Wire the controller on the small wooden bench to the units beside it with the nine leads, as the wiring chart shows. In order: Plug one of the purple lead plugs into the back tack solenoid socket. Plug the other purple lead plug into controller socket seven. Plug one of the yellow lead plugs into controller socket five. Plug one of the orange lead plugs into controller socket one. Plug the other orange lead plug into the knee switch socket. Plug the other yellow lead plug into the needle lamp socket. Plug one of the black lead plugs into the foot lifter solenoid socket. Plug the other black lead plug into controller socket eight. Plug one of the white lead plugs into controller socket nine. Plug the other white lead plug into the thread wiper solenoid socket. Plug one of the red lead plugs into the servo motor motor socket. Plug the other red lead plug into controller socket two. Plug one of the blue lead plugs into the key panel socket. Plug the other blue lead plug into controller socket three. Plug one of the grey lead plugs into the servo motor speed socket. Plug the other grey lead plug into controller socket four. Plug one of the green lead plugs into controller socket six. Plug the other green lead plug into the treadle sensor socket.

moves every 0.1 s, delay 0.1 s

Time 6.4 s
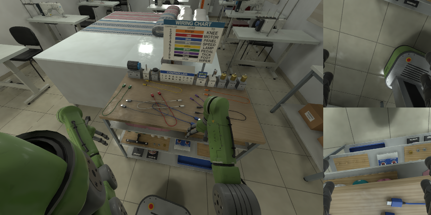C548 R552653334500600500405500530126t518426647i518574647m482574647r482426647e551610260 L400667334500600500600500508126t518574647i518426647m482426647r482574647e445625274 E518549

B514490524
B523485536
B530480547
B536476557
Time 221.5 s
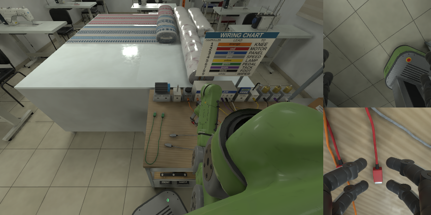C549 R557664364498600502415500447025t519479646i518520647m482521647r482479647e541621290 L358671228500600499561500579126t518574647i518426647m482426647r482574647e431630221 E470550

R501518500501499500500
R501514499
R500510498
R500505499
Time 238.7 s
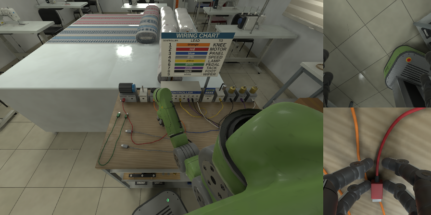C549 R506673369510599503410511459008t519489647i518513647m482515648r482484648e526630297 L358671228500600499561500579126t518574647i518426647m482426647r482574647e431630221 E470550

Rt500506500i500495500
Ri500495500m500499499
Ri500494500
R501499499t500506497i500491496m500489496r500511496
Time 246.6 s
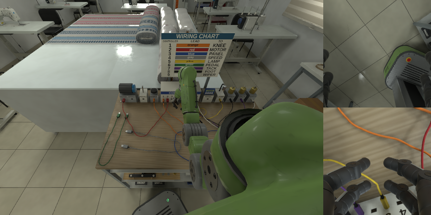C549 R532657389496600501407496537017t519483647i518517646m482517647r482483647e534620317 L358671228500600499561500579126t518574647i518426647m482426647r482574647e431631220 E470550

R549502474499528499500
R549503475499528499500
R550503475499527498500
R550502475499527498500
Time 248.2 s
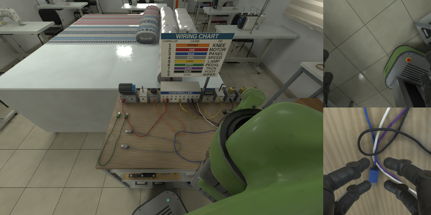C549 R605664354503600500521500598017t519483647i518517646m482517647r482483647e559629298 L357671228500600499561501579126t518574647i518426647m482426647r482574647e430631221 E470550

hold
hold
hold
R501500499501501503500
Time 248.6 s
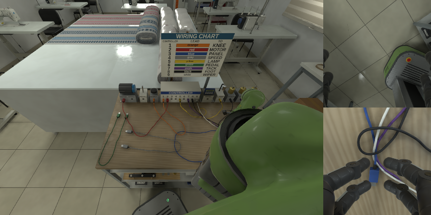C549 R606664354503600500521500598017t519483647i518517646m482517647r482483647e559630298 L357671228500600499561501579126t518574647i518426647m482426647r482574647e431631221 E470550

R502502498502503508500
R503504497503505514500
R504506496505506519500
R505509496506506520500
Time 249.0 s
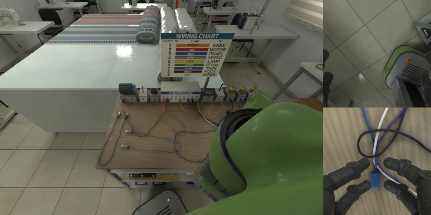C549 R606666354488599503526500597017t519483647i518517646m482517647r482483647e563628298 L357671228500600499561500579126t518574647i518426647m482426647r482574647e431631221 E470550

R505511496506506518500
R503512497504505512500
R501511497503503506500
R500507498502501502500
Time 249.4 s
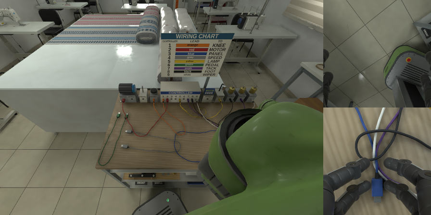C549 R607671353466593512534500594017t519483647i518517646m482517647r482483647e570627297 L357671228500600500561500579126t518574647i518426647m482426647r482574647e430631221 E470550

R500503499
R500501499500500500500
hold
R500500499
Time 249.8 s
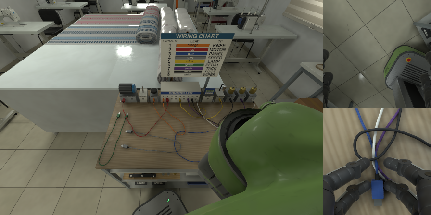C549 R607672353465593513534500594017t519483647i518517646m482517646r482483647e571628297 L357671228500600499561500579126t518574647i518426647m482426647r482574647e431631221 E470550

hold
Rt500503500i500498500m500497500r500503500
Rt500505500i500495500m500495500r500505500
Rr500505500
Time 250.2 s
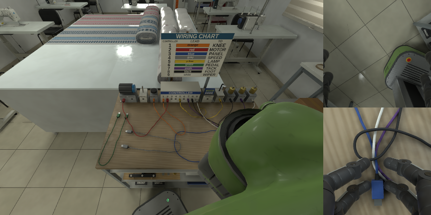C549 R607672353465593513534500594015t519485647i518516646m482517647r482484647e570628297 L357671228500600499561501579126t518574647i518426647m482426647r482574647e431631221 E470550

Rt500505500i500495500m500495500r500500499
Rt500505500i500495500m500499499r500500499
Rt500505500i500495500
Rt500505500i500495500
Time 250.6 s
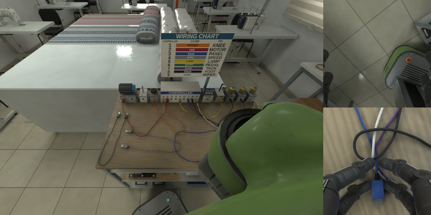C549 R607672353465593513534500594003t519491647i518510647m482517647r482484647e570628297 L357671228500600499561501579126t518574647i518426647m482426647r482574647e431631221 E470550

Rt500505500i500495500m500499500
Rt500505500i500495500m500499500
Rt500506499i500494499m500499500
Ri500493499m500499500
R500499498t500506497i500491496m500494498r500506498
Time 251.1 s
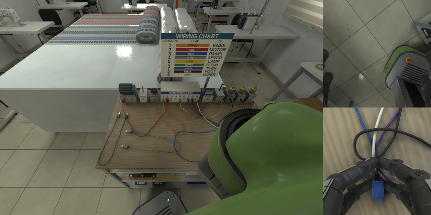C549 R607672353465593513534500594000t519495648i518508648m482517647r482484647e570628297 L357671228500600499561501579126t518574647i518426647m482426647r482574647e431631221 E470550

R502498497t500515492i500478488m500481492r500519492
R507497495t500524485i500466477m500468483r500531483
R512496492500501500500t499530480i500459469m500461476r500539476
R517497489500502500500i500459469r500538476
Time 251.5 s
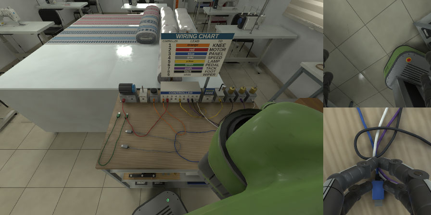C549 R608672352465593513534500594000t519497647i518506647m482515646r482486646e571628297 L357671228500600499561501579126t518574647i518426647m482426647r482574647e431631221 E470550

R520499487t500526483i500463473m500465480r500535480
R518500488500501500500t500519488i500471482m500473487r500526487
R513501490500501500500t500512493i500480489m500482493r500518493
R507502494t500505497i500490495m500492498r500508498
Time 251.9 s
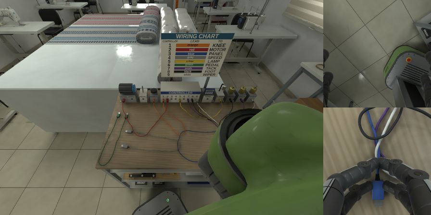C549 R616671347465593513536500593000t519497647i518506647m482514646r482487646e575626296 L357671228500600499561500579126t518574647i518426647m482426647r482574647e431631221 E470550

R502502498t500501498i500496497m500496499r500504499
hold
hold
R500500499
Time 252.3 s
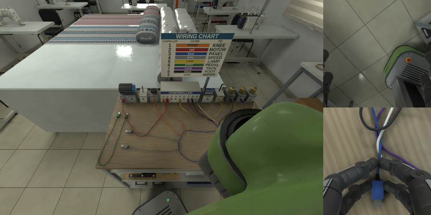C549 R618672346465593513537500593000t519495646i518507647m482515646r482485647e576626295 L357671228500600499561501579126t518574647i518426647m482426647r482574647e431631221 E470550

Ri500496498
Re497488498
Rt500502498e497488498
Re497488498
hold
Rt500500499i500499499m500496498r500504498
Rt500491500i500507500m500500499r500499499
Rt500483501i500516501m500504500r500495500
Rt500483501i500517501m500505500r500494500
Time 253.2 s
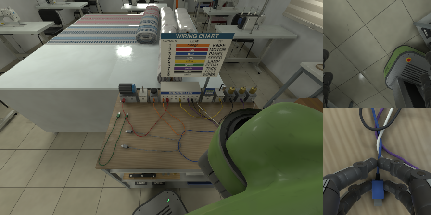C549 R618672346465593513537500593000t519492645i518508646m482516646r482485646e576626296 L357671228500600499561501579126t518574647i518426647m482426647r482574647e431631221 E470550

Rt500490501i500512501m500505501
Ri500504500
R500498499t500501500m500501500
R500496499i500499500
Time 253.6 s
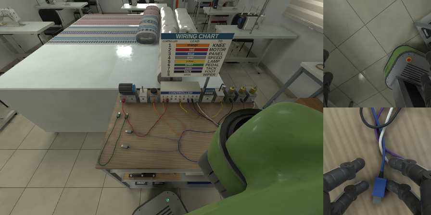C549 R618672346465593513537500593031t519476646i518524647m482521647r482479646e576626295 L357671228500600499561501579126t518574647i518426647m482426647r482574647e431631221 E470550

R499494499500501498500
R498491499499501495500i500499500
R498488500496500490500t500501500i500499500
R497486500494500486500
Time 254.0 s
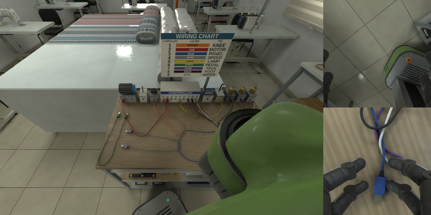C549 R618670346469594513537500593029t519477646i518523647m482521646r482479646e575626295 L357671228500600499561501579126t518574647i518426647m482426647r482574647e430631221 E470550

R496487500493500484500i500499499
R497490500493500484500
R498492501495500486500i500499500
R499494500497500491500
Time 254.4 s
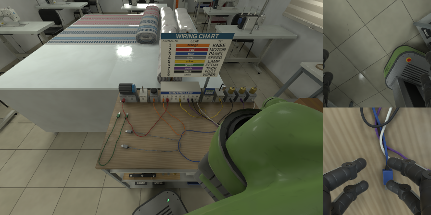C549 R617665346491600504537500593027t519478646i518521646m482521646r482479646e568627296 L357671228500600499561501579126t518574647i518426647m482426647r482574647e431631221 E470550

R500497499498500495500
hold
hold
R500500500
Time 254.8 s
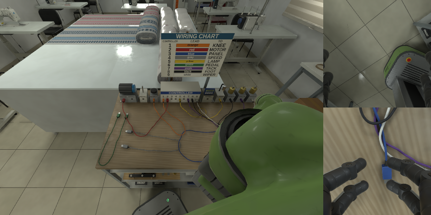C549 R617664346501600501537499593027t519478646i518521647m482521646r482479646e565628296 L357671228500600499561501579126t518574647i518426647m482426647r482574647e431631221 E470550

R500503502500499502500
R500507505500498503500
R501512507501497504500
R500516508502497504500
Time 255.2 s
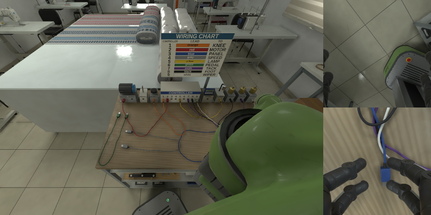C549 R617665347498600500536500593027t519478646i518521647m482521646r482479646e566628297 L357671228500600499561500579126t518574647i518426647m482426647r482574647e431631221 E470550

R500517507501498503500
R500514504501498502500
R500509501
R500504499
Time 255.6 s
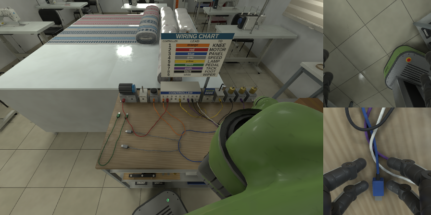C549 R617673351493600501532501595027t519478646i518521647m482521646r482479646e567630299 L357671228500600499561501579126t518574647i518426647m482426647r482574647e430631221 E470550

hold
hold
hold
hold
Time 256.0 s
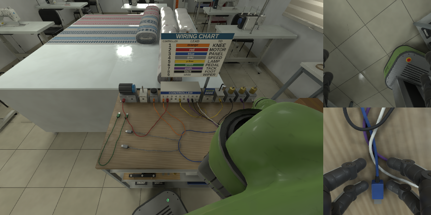C549 R617674351493600502532500595027t519478646i518521647m482521646r482479646e567630298 L357671228500600499561501579126t518574647i518426647m482426647r482574647e431631221 E470550

Rt500504500i500495500m500496500r500504500
hold
Ri500495500m500496500r500504500
Rt500504500i500495499m500496500r500505500
Ri500495499m500496500
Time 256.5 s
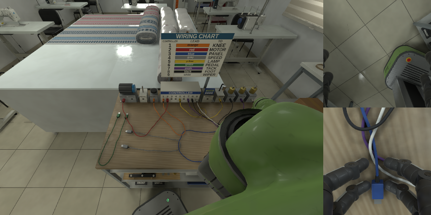C549 R617674351493600502532500595018t519482646i518516647m482517646r482483646e567630298 L357671228500600499561501579126t518574647i518426647m482426647r482574647e431631221 E470550

Rt500504500i500495500m500496500r500505500
Rt500504500i500496500m500501500r500499500
Rt500504501i500496501m500501500r500499500
Rt500504500i500495500
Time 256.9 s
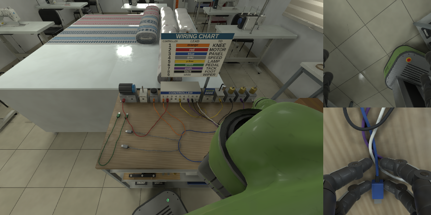C549 R617674351493600502532500595008t519487646i518511646m482516647r482484647e567630298 L357671228500600499561501579126t518574647i518426647m482426647r482574647e431631221 E470550

Rt500504500i500495500
Rt500505500i500494500
Rt500504500i500495500
Rt500505500i500494500
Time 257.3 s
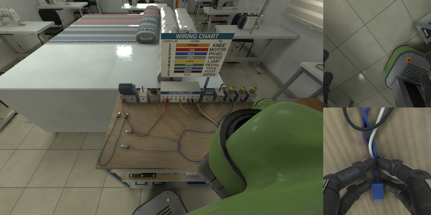C549 R617674351493600502532500595000t519492647i518507647m482517647r482483647e567630298 L357671228500600499561501579126t518574647i518426647m482426647r482574647e431631221 E470550

Rt500506500i500494499
hold
Rt500504498m500497499r500503499
Rt500514493i500478489m500481493r500519493
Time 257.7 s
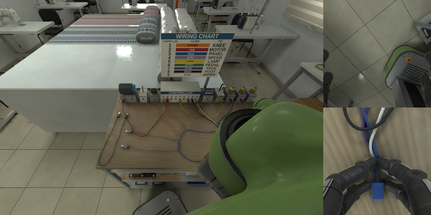C549 R617674351493600502532500595000t519493648i518506649m482517647r482483647e567630299 L357671228500600499561501579126t518574647i518426647m482426647r482574647e431631221 E470550

Rt500524485i500464477m500467483r500533483
Rt500530480i500457466m500460475r500540474
Ri500458467
Rr500539475
R500497499
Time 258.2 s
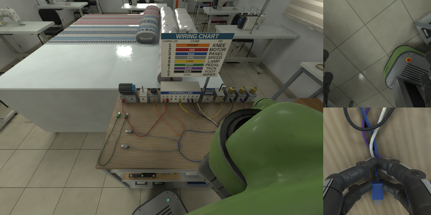C549 R617674351493600502532500595000t519495647i518504648m482513646r482486646e567630298 L357671228500600499561501579126t518574647i518426647m482426647r482574647e431631221 E470550

R500495499
R500492499
R500488499
R500485499
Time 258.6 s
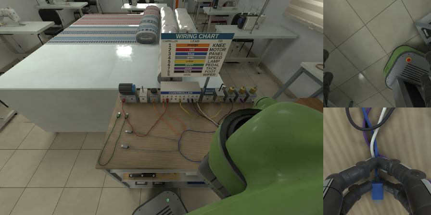C549 R617671351493600502532500595000t519495647i518505648m482513646r482486646e567630298 L357671228500600499561501579126t518574647i518426647m482426647r482574647e431631221 E470550

R500483499
R500483499
R500486499
R500490499
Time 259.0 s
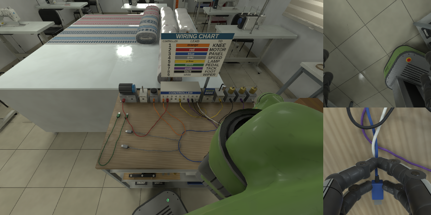C549 R617665351493600502532500595000t519496647i518505648m482513646r482486646e568626299 L357671228500600499561501579126t518574647i518426647m482426647r482574647e431631221 E470550

R500494499
hold
hold
Re499489499
Re499489499
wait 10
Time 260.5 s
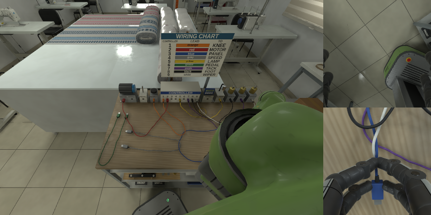C549 R617663351493600502532500595000t519496646i518505648m482513646r482486646e568625299 L357671228500600499561501579126t518574647i518426647m482426647r482574647e431631221 E470550

R497498502500497500500
R493497506500492500500
R488496511500485500500
R484496516500479501500
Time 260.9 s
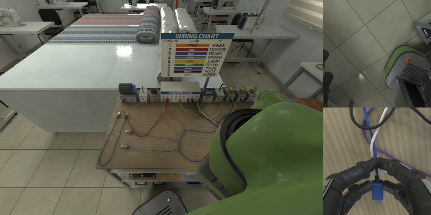C549 R615662353493600501524501597000t519496646i518505648m482513646r482486646e568624300 L357671228500600499561501579126t518574647i518426647m482426647r482574647e431631221 E470550

R481495520500473501500
R480496522500470501500
R480497521501468501500
R480497521501468501500
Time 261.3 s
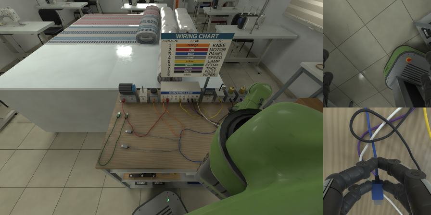C549 R607661362492600498482501598000t519496646i518505648m482513646r482486646e566620305 L357671228500600499561501579126t518574647i518426647m482426647r482574647e431631221 E470550

R481497521500468501500t499525483i500461470m500465478r500536478
R482497521500468500500t499519488i500469479m500473486r500528486
R482498521500469501500t500512493i500478487m500482492r500519492
R483498522500469501500t500505497i500489494m500491497r500510497
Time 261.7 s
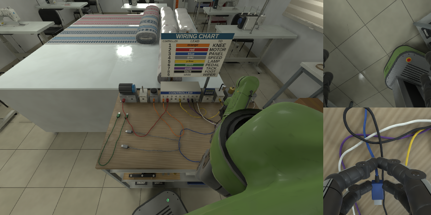C549 R599660372493600493437501578000t518495646i518505648m482514646r482486646e563616311 L357671228500600499561501579126t518574647i518426647m482426647r482574647e431631221 E470550

R483498522500468501500t500502498i500494497m500496499r500505499
R483497522501468500500t500502498
R484497523501469500500t500502498i500494497r500506498
R484498523500470500500m500494498
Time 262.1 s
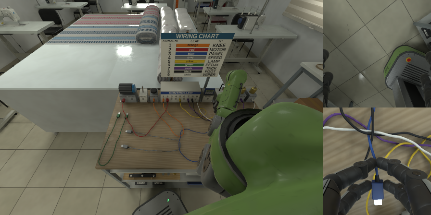C549 R591659382496599490408500539000t519493646i518505648m482515647r482485647e561611319 L357671228500600499561501579126t518574647i518426647m482426647r482574647e431631220 E470550

R486501523500474500500
R489505523500480500500i500495497
R494509522501487500500
R497511520501493500500
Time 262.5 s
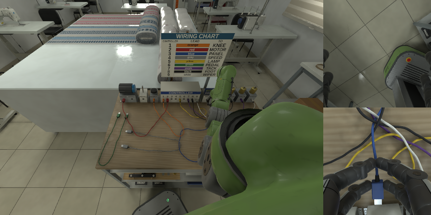C549 R586661392500599488400500504000t519493646i518505647m482515647r482485647e559607327 L358671228500600499561501579126t518574647i518426647m482426647r482574647e431631220 E470550

R499510516i500495498
R500507513501500500500t500502499
R500504507
R500501503i500495498
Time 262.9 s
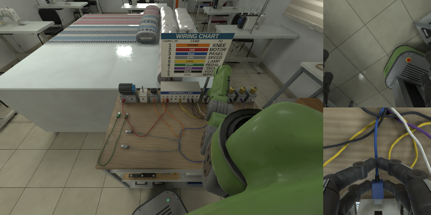C549 R585666399500599488400500500000t519493646i518505647m482515647r482485647e559604334 L357671228500600499561501579126t518574647i518426647m482426647r482574647e431631220 E470550

hold
R500499499
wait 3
Ri500496498
R499498498
hold
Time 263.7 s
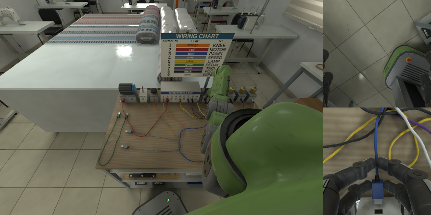C549 R585666400500599489400500500000t519492646i518505647m482515647r482485647e560603334 L357671228500600499561501579126t518574647i518426647m482426647r482574647e431631220 E470550

hold
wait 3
R500498501
R500498502
R500498504
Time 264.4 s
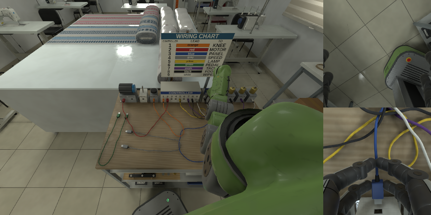C549 R585666400500599489400500501000t519492646i518505647m482515647r482485647e559603335 L357671228500600499561501579126t518574647i518426647m482426647r482574647e431631220 E470550

R501498505
R500499505
R500499506
R500498506
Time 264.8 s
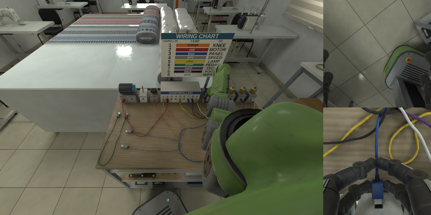C549 R585665403500599488400500501000t519492646i518505647m482515647r482485647e560600337 L357671228500600499561501579126t518574647i518426647m482426647r482574647e431631220 E470550

R500498505502500500500t500502498
R500499504504500500500
R500499504505500500500
R500498504504500500500t500502499
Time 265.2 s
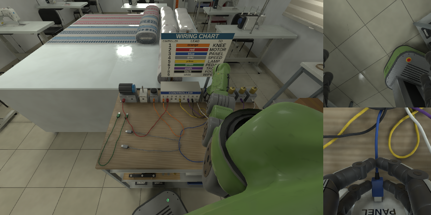C549 R585665405500600491400500500000t519492645i518505647m482515647r482485647e560599338 L358671228500600499561501579126t518574647i518426647m482426647r482574647e431631220 E470550

R500499504503500500500
R500500505
R500499505
R499498504501500500500
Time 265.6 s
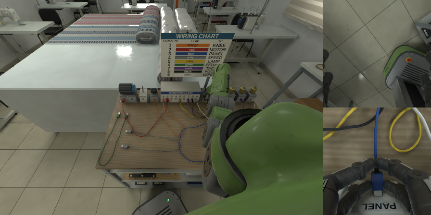C549 R586666408500600495400500500000t519492645i518505647m482515647r482485647e560599338 L358671228500600499561501579126t518574647i518426647m482426647r482574647e431631221 E470550

R500499502
R500499501t500502499
R500499499
R500499497
